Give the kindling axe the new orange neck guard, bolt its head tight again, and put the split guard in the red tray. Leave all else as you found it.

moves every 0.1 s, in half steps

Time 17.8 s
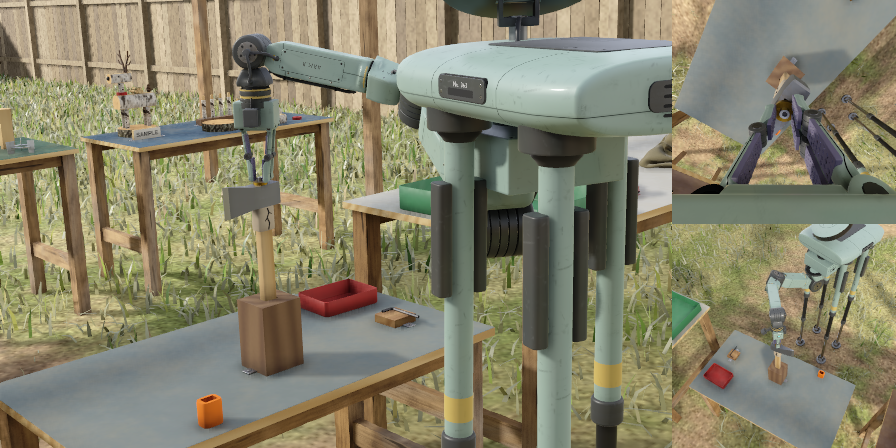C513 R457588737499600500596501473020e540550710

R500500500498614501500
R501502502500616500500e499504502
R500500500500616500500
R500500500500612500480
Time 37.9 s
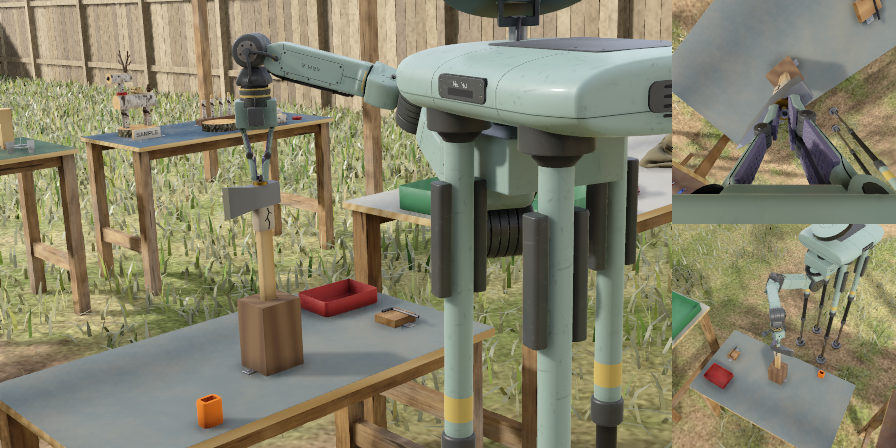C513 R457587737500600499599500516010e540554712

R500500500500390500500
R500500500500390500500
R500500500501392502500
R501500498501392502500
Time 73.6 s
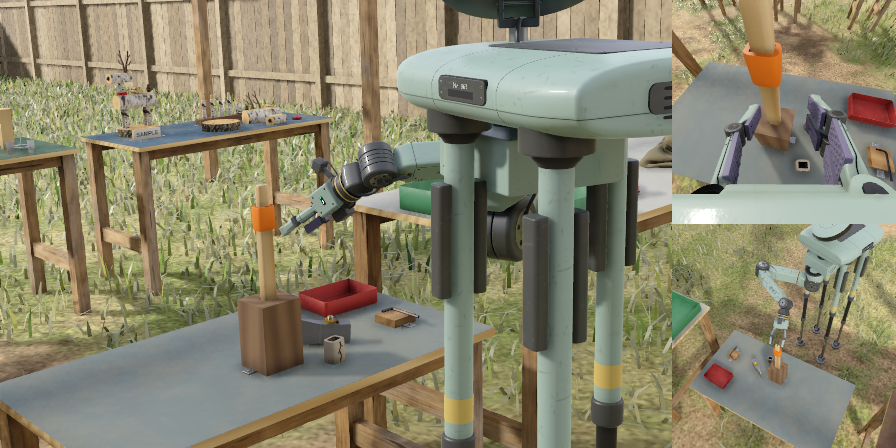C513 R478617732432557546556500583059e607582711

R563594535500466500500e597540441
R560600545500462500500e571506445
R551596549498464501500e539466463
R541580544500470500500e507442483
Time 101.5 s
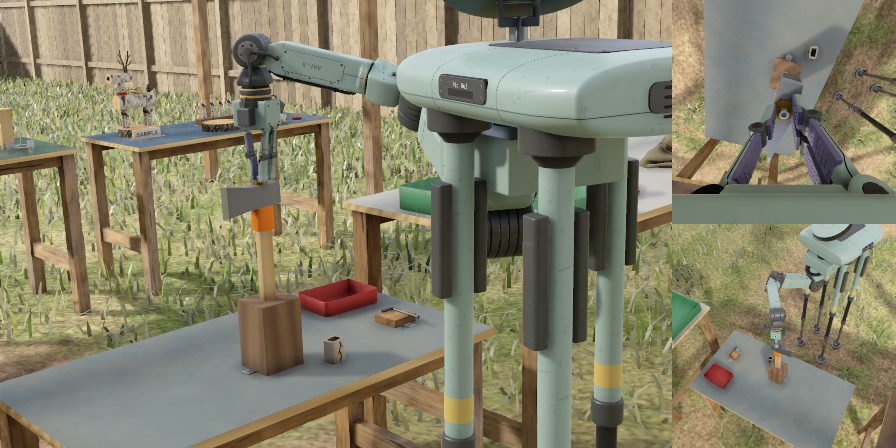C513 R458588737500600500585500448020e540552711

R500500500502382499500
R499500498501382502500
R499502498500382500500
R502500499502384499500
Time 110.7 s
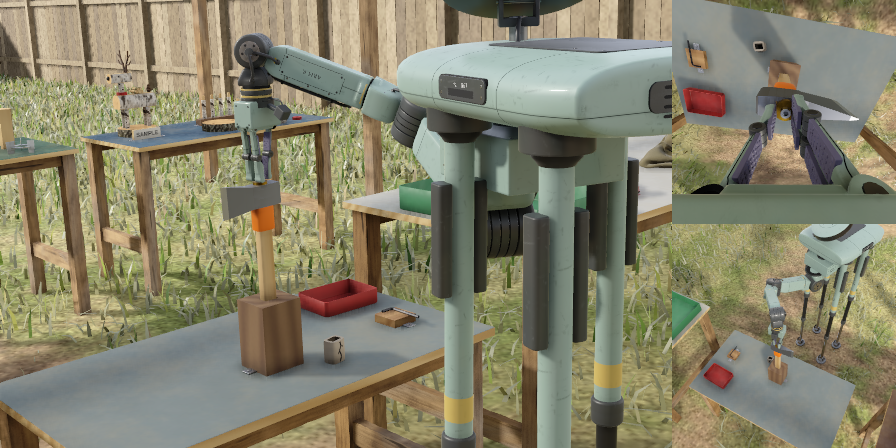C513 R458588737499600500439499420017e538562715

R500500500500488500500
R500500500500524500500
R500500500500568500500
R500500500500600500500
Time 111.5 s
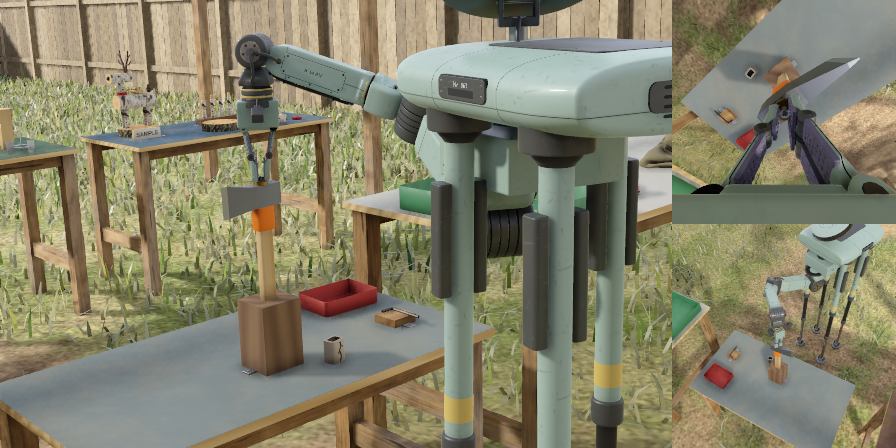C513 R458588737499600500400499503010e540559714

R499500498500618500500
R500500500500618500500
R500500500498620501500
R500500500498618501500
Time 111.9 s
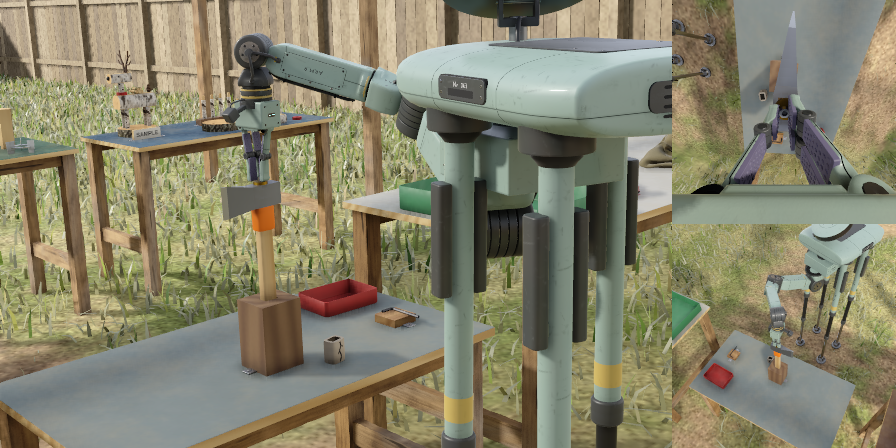C513 R458588737499600500435499576010e541556713

R500500500498620501500
R500500500498618501500
R500500500498620501500
R498500499498618501500
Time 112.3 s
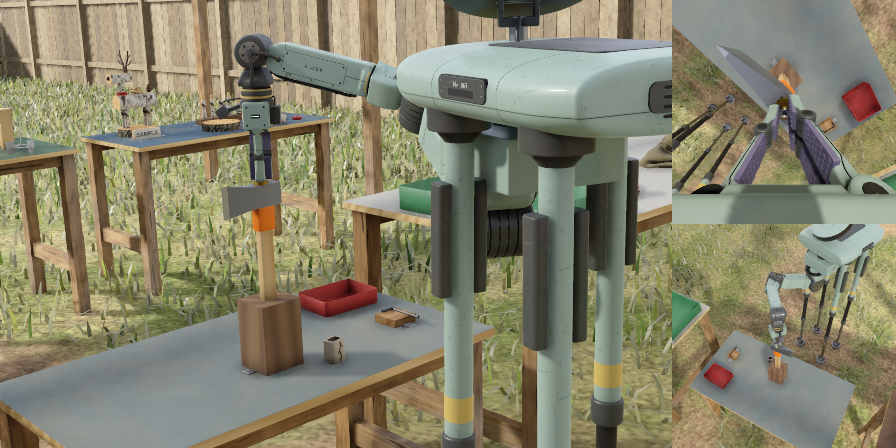C513 R458588737499600501512499599010e541553712

R498500501498620501500
R498500501498618501500e496494495
R500500500498620501500
R500500500498620501500
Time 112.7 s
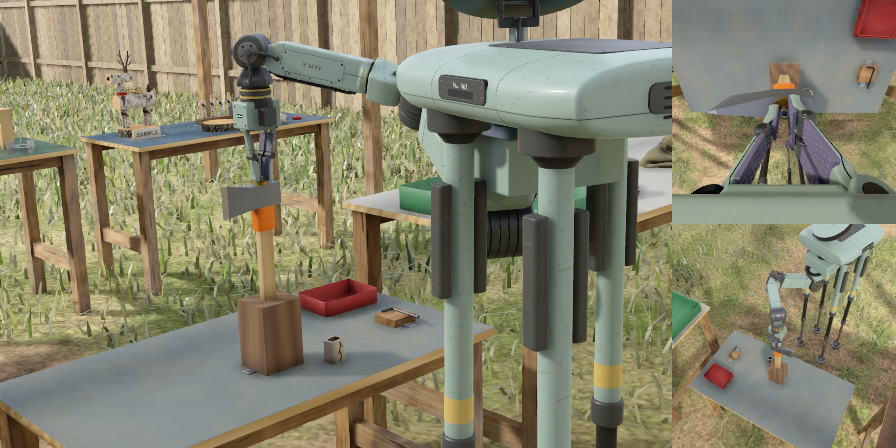C513 R457588737499600500582500558010e541551710

R500500500500620500500e498500501
R501500502500620500500
R500500500498620501500e498498501
R501500502498618501500e499504502
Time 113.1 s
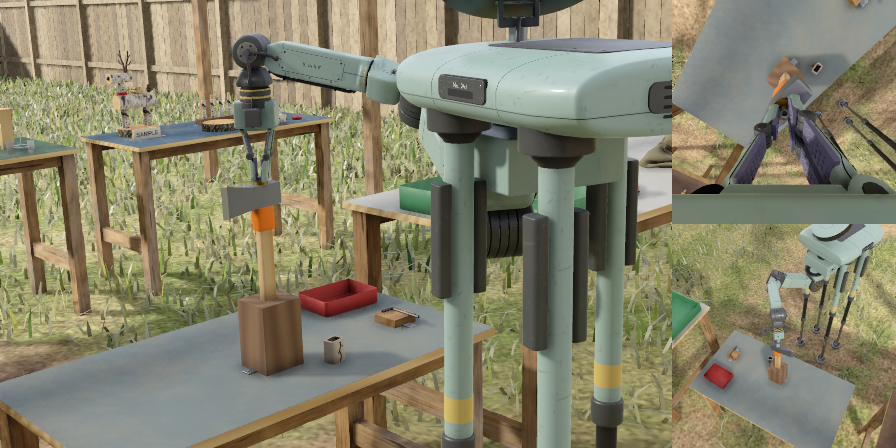C513 R457588737500600500599500489010e541550710

R500500500498620501500
R501500502500618500500e499496498
R501500502500620500500
R500500500500612500500
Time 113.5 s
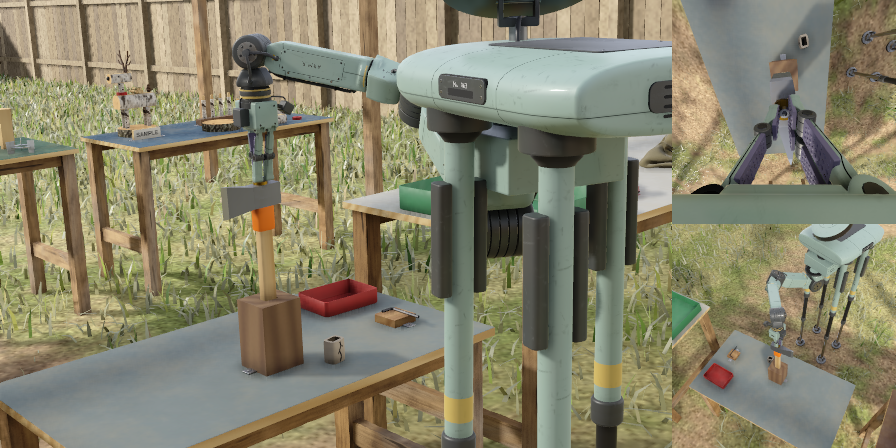C513 R458588737500600500550500413010e541549709

R500500500500590500500
R500498500500558500500
R502498499500526500500
hold
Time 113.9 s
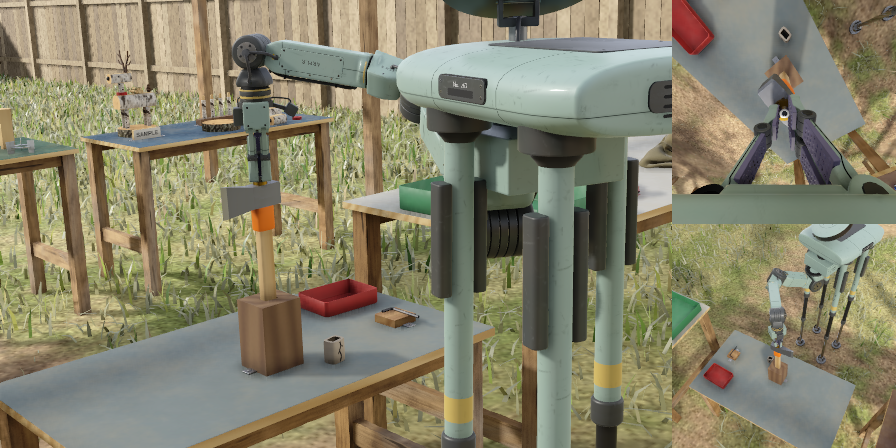C513 R458588737500600500506500400010e541547708

hold
R500498500
R500498500500498500510
R500498500500484500500
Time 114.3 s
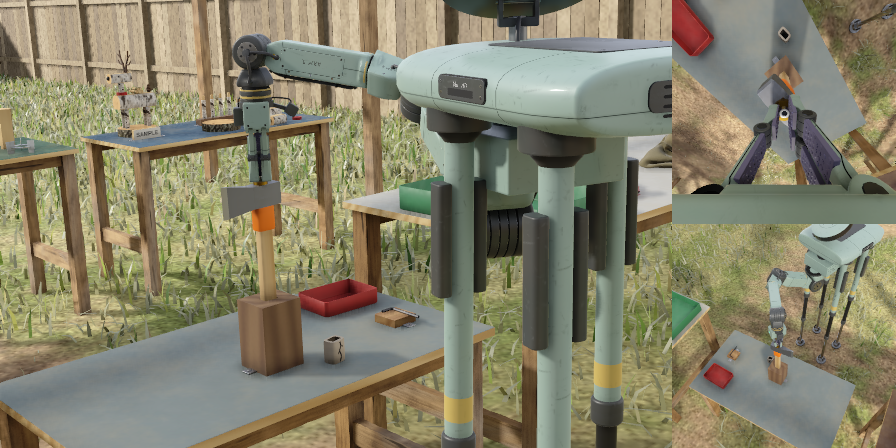C513 R458588737500600500507500400013e541547708

R500498500500466500500
R500500500500432500500
R498502501500402500500
R498502501500386500500
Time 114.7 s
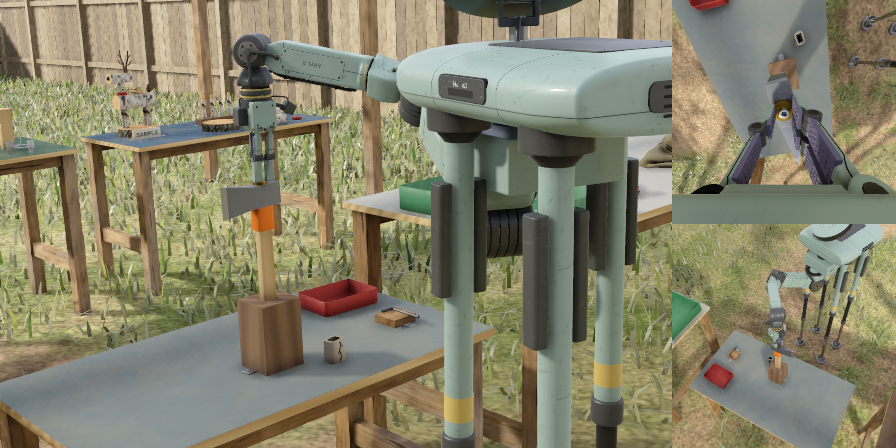C513 R458588737499600500556500417020e541549709

R498502501500380500500
R500500500502380499500
R500500500502380499500
R501500498502380499500
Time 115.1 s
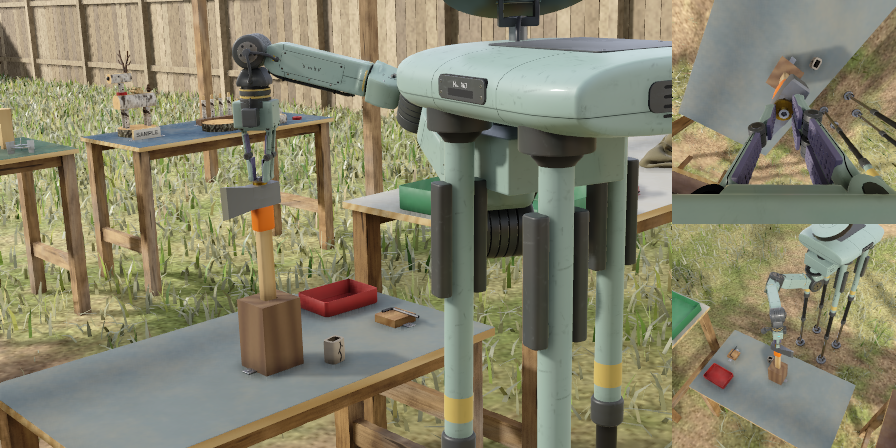C513 R457588737500600500599500486020e540553711

R499500498500382500500
R500500500499382498500
R500500500501384498500
R500502500502382499500
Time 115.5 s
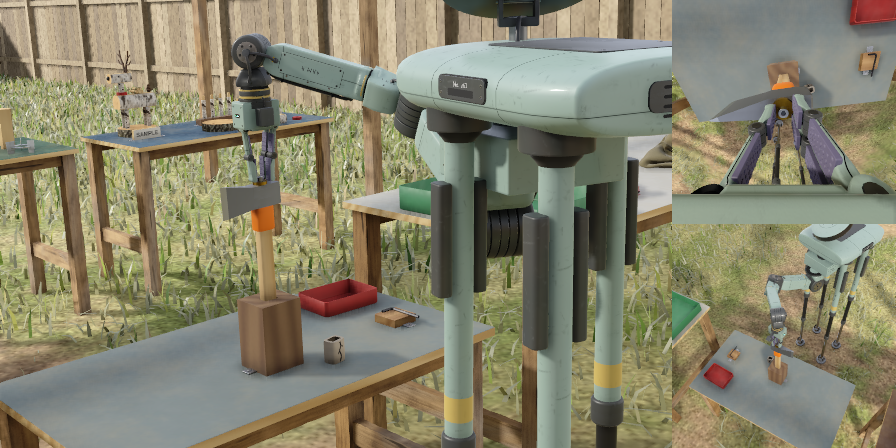C513 R457588737500600501577499563020e539556713

R501500498500382500500
R502500499500380500500
R500500500500382500500
R500502500500382500500
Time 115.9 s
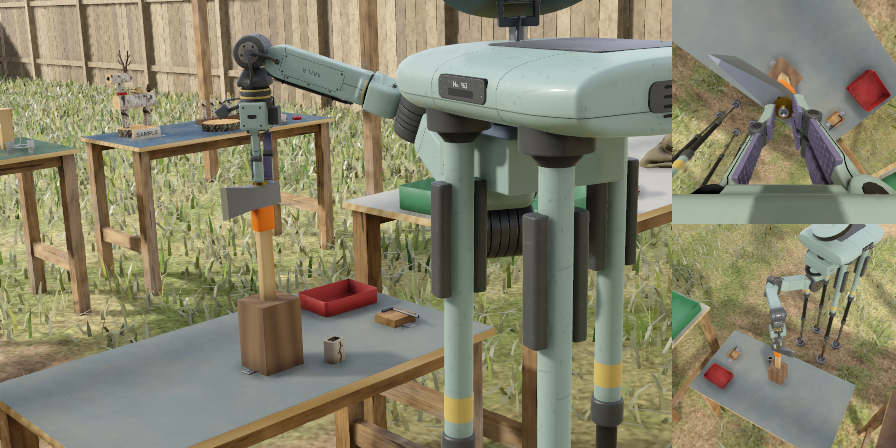C513 R458588737500600500504500600020e539559714

R500500500500382500500
R502500499502382499500
R500500500502382499500
R500500500502382499500
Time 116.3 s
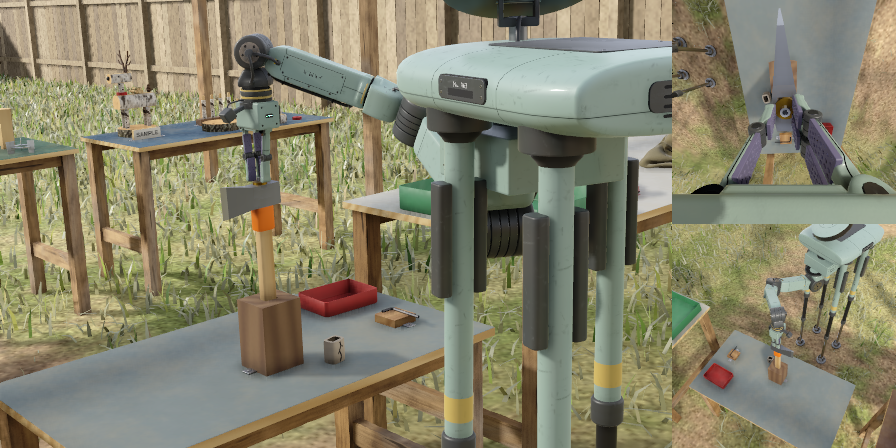C513 R458588737499600501429499570020e539561715

R501500502500382500500
R500500500499384498500e499498498
R501502502501384498500
R500500500502380499500
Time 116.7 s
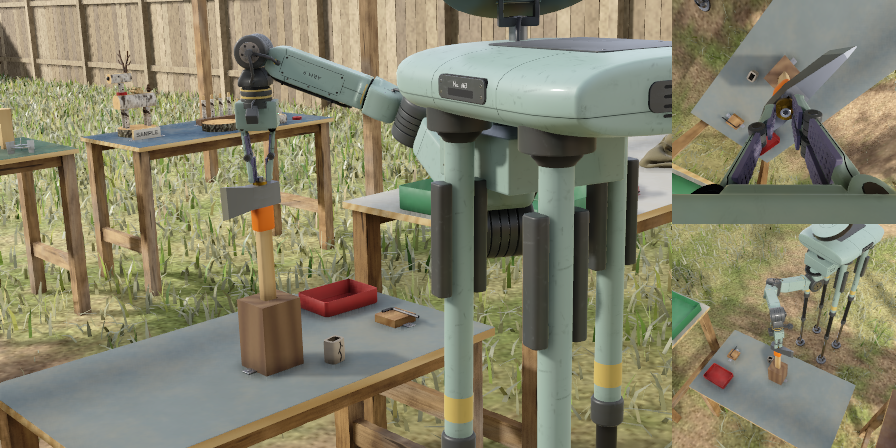C513 R458588737499600501400499495020e539561715

R500500500500382500500
R501500502500384500500
R498500501500386500479
R498500501500412500500
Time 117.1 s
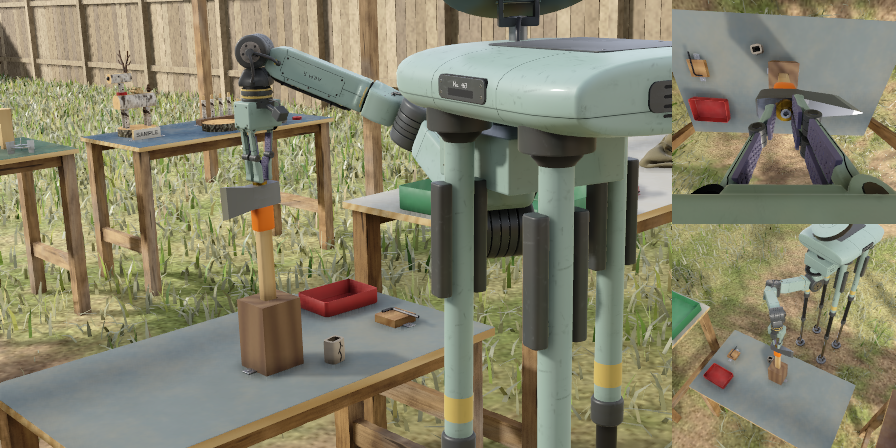C513 R458588737499600500434499425018e538563715

R500500500502444499500
R500500500502488499500
R500500500500526500500
R500500500500568500500
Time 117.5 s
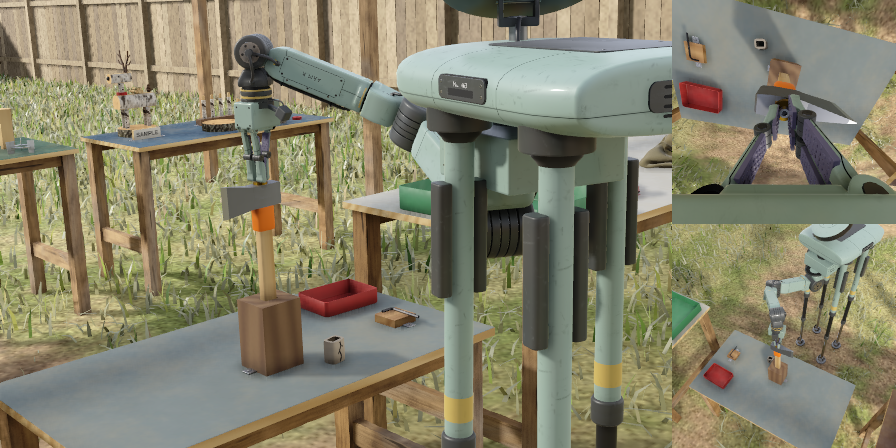C513 R458588737499600500435499424010e538563715

R502500499500600500500
R502500499498616501500
R500500500498616501500
R500500500498618501500
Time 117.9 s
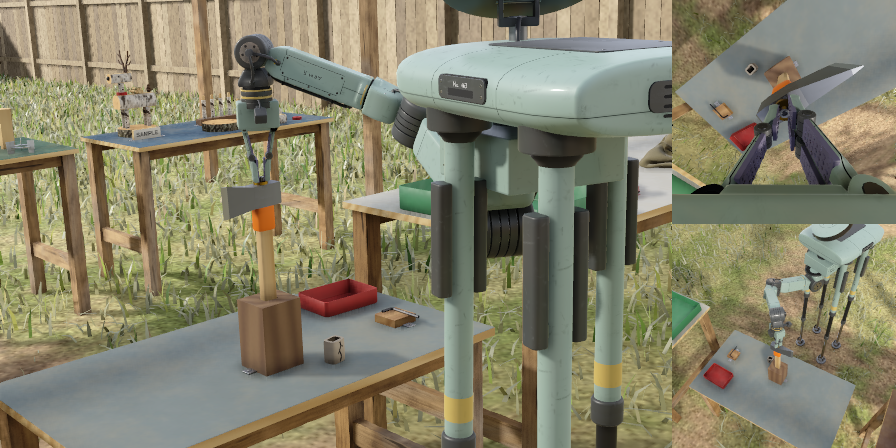C513 R458588737499600500400499493010e539562715

R499500498500618500500
R499500498500618500500
R500500500500618500500
R500500500500618500500
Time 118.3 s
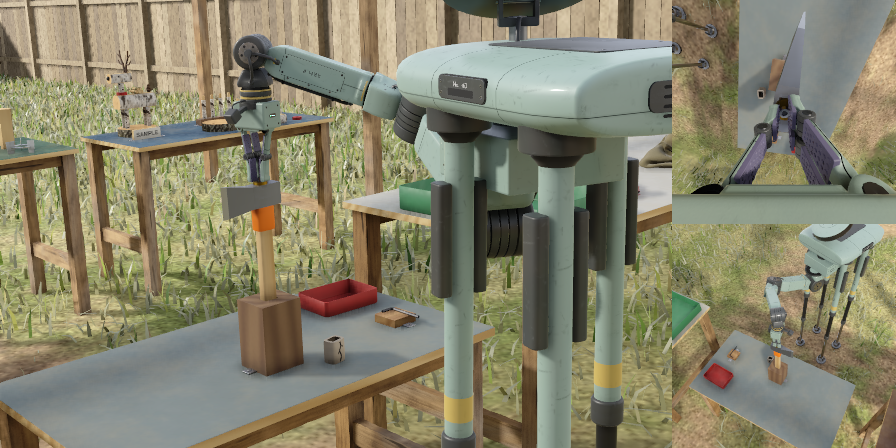C513 R458588737500600501428499569010e539559714

R500500500500620500500
R500500500500620500500
R498500501501620502500
R500500500501618502500
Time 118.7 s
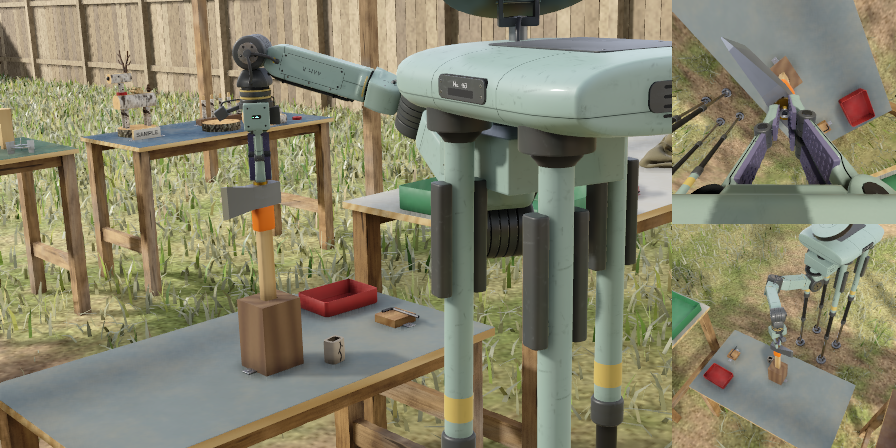C513 R458588737500600501503499600010e540556713

R500500500500620500500
R500500500498620501500
R498500501500618500500
R498500501500620500500
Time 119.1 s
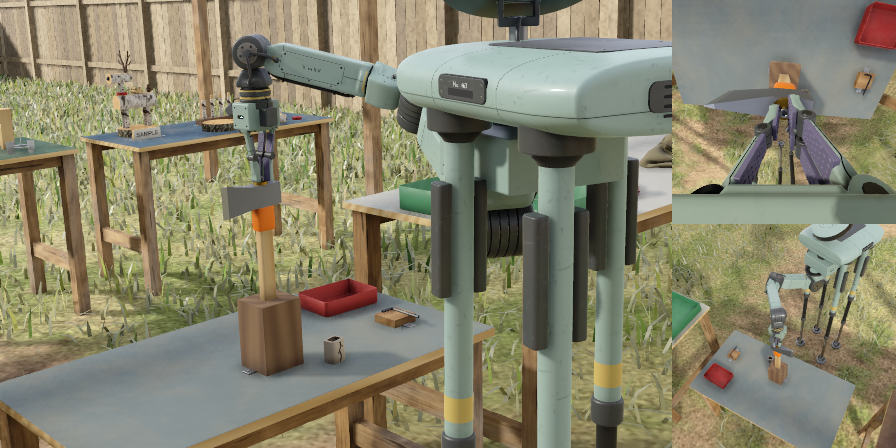C513 R457588737500600500576500565010e540553711

R498500501500618500500
R501500502500618500500
R501500502501618502500e502498499
R501500502501620502500
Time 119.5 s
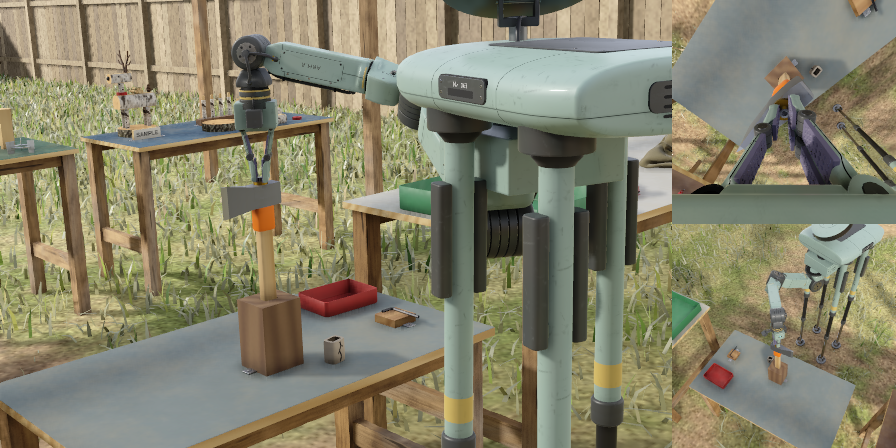C513 R457588737500600500600500498010e540551710

R500500500498620501500e501498498
R500500500498618501500e501504502
R500500500498618501500
R501500502500616500500
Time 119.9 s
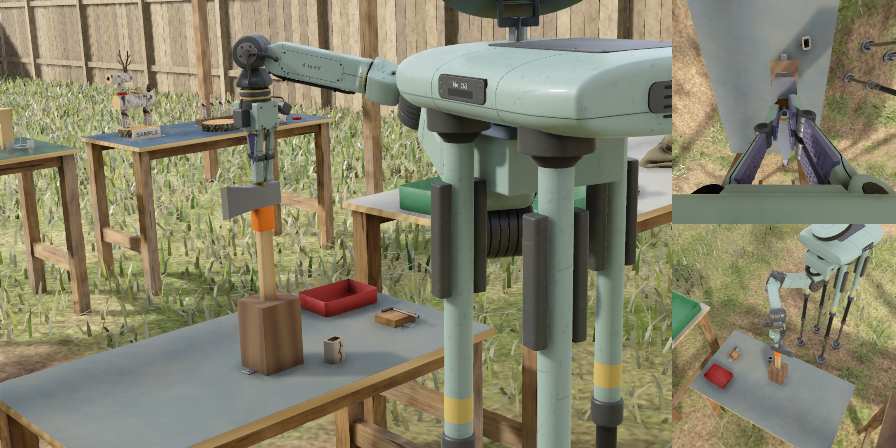C513 R457588737500600500557500418010e540551710

R502500501500614500500
R502500499500588500500
R500500500500556500500
R500500500500528500500
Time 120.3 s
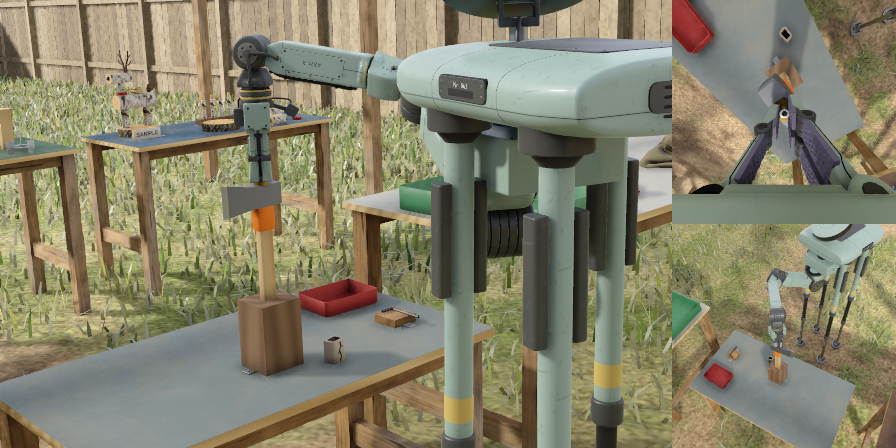C513 R458588737500600500506500400010e541548708

hold
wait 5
R500502500
hold
hold
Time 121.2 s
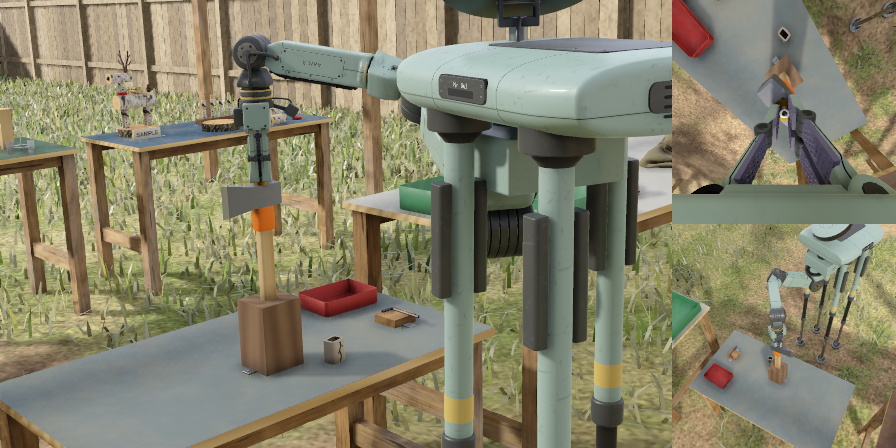C513 R458588737500600500504500400010e541547708

R498502501500484500510
R498502501500464500500
R500502500500430500500
R500502500500402500500
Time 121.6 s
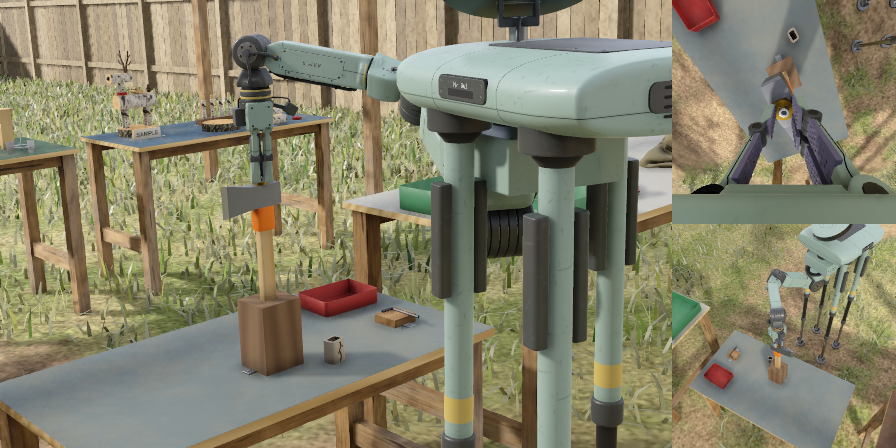C513 R458588737500600500537500407020e541548709

R500504500500384500500
R498502501500380500500
R500502500500378500500
R498502501500380500500
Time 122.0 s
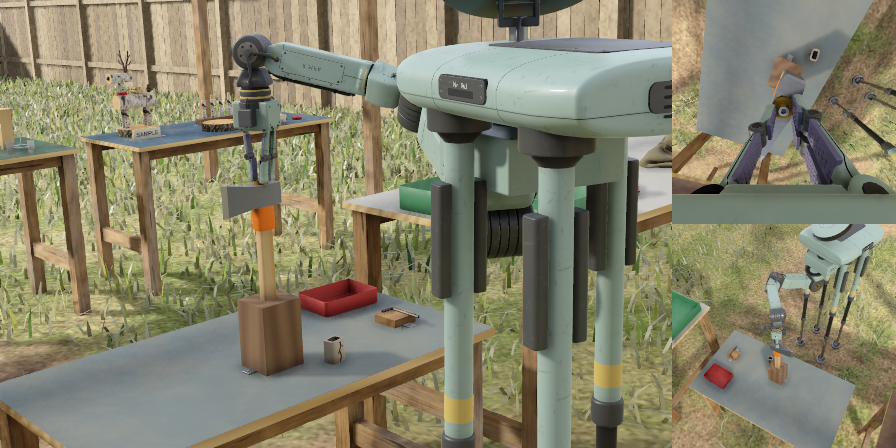C513 R457588737500600499594500466020e540552711

R500502500502382499500
R500502500502382499500
R500502500502382499500
R500502500500380500500
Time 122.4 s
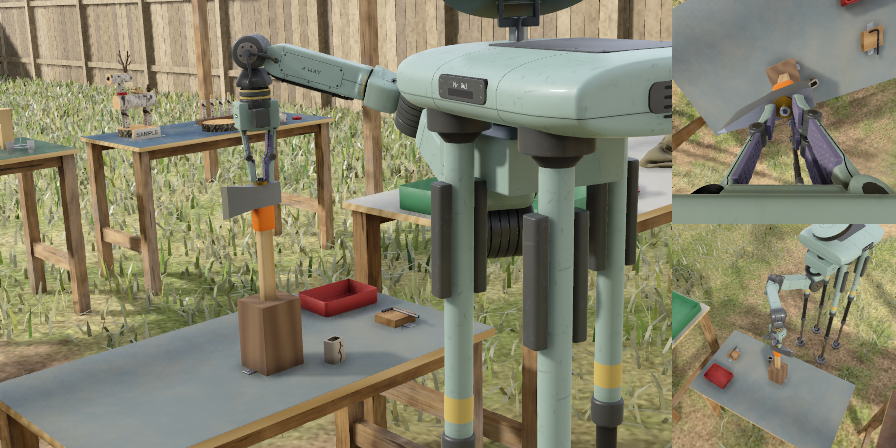C513 R458588737500600500589500546020e539555712

R500502500500380500500
R500502500500382500500
R500502500500384500500
R500502500500380500500
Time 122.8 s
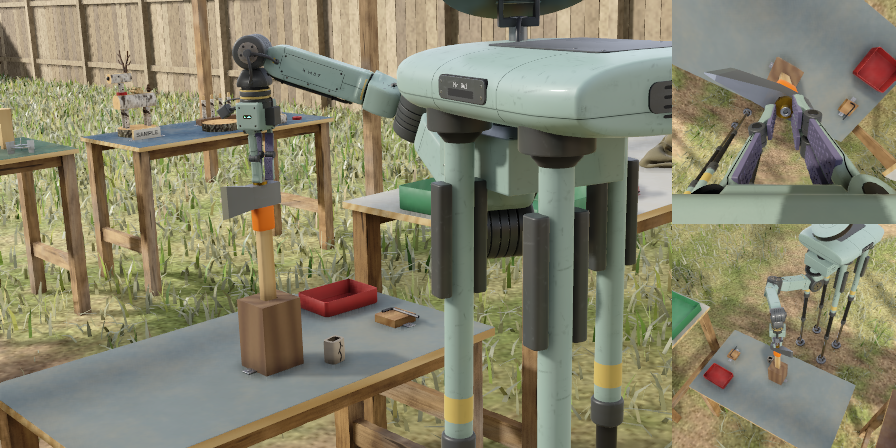C513 R458588737500600500526500597020e539558714

R500502500502380499500
R500502500502382499500
R500502500500380500500
R500502500500380500500
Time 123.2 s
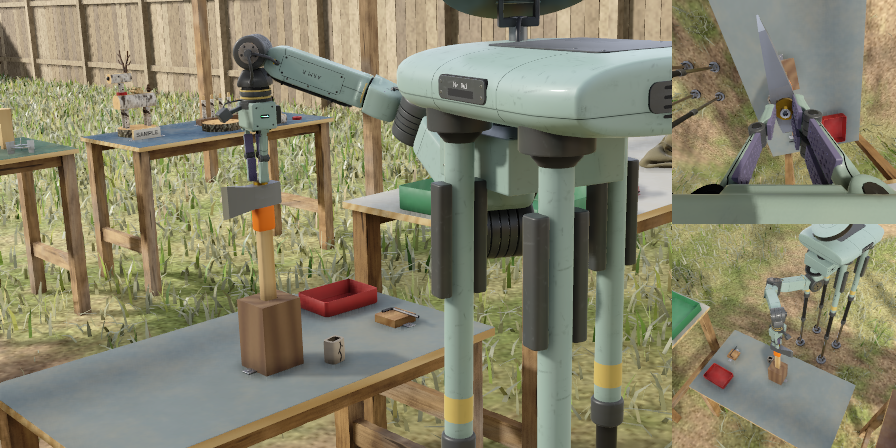C513 R458588737500600501455499589020e539560714

R501502502500382500500
R501502502500380500500
R501502502500382500500e502496499
R500502500502382499500
